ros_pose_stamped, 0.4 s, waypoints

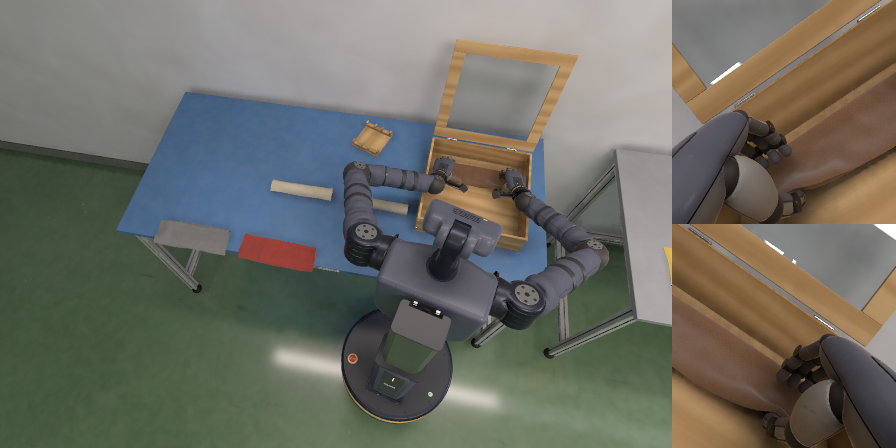R 698 -128 890, 33 22 -92, 89 25 38, 38, tips 15 21 124, 21 73 125, 4 73 125, -12 74 122, -28 76 109. L 663 83 891, 39 -10 -92, -92 -7 -38, 38, tips 15 -20 124, 21 -74 125, 4 -73 125, -13 -74 122, -27 -76 109. Base. Camera -418 47 2341, 41 22 -88, 41 -91 -4
right_pose: {position: {x: 0.6984, y: -0.1285, z: 0.8898}, orientation: {x: 0.581, y: 0.788, z: 0.191, w: 0.068}}
right_gripper: {position: 0.0377}
right_thumb: {thumb_x: 0.0152, thumb_y: 0.0205, thumb_z: 0.1240}
right_index: {index_x: 0.0206, index_y: 0.0732, index_z: 0.1254}
right_middle: {middle_x: 0.0039, middle_y: 0.0732, middle_z: 0.1253}
right_ring: {ring_x: -0.0124, ring_y: 0.0737, ring_z: 0.1219}
right_little: {little_x: -0.0276, little_y: 0.0757, little_z: 0.1093}
left_pose: {position: {x: 0.6629, y: 0.0831, z: 0.8913}, orientation: {x: -0.709, y: 0.675, z: -0.179, w: 0.101}}
left_gripper: {position: 0.0381}
left_thumb: {thumb_x: 0.0150, thumb_y: -0.0203, thumb_z: 0.1244}
left_index: {index_x: 0.0210, index_y: -0.0736, index_z: 0.1254}
left_middle: {middle_x: 0.0039, middle_y: -0.0732, middle_z: 0.1250}
left_ring: {ring_x: -0.0127, ring_y: -0.0738, ring_z: 0.1215}
left_little: {little_x: -0.0275, little_y: -0.0760, little_z: 0.1093}
base: {forward: 0.0000, left: 0.0000, turn_left: 0.000}

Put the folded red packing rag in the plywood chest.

right_pose: {position: {x: 0.6625, y: -0.1342, z: 0.9373}, orientation: {x: 0.577, y: 0.786, z: 0.207, w: 0.083}}
right_gripper: {position: 0.0376}
right_thumb: {thumb_x: 0.0154, thumb_y: 0.0206, thumb_z: 0.1240}
right_index: {index_x: 0.0206, index_y: 0.0741, index_z: 0.1258}
right_middle: {middle_x: 0.0039, middle_y: 0.0739, middle_z: 0.1256}
right_ring: {ring_x: -0.0123, ring_y: 0.0739, ring_z: 0.1220}
right_little: {little_x: -0.0278, little_y: 0.0756, little_z: 0.1088}
left_pose: {position: {x: 0.6266, y: 0.0761, z: 0.9384}, orientation: {x: -0.703, y: 0.673, z: -0.194, w: 0.121}}
left_gripper: {position: 0.0385}
left_thumb: {thumb_x: 0.0149, thumb_y: -0.0205, thumb_z: 0.1244}
left_index: {index_x: 0.0211, index_y: -0.0744, index_z: 0.1248}
left_middle: {middle_x: 0.0039, middle_y: -0.0733, middle_z: 0.1250}
left_ring: {ring_x: -0.0129, ring_y: -0.0736, ring_z: 0.1215}
left_little: {little_x: -0.0276, little_y: -0.0762, little_z: 0.1096}
base: {forward: 0.0001, left: 0.0000, turn_left: 0.000}
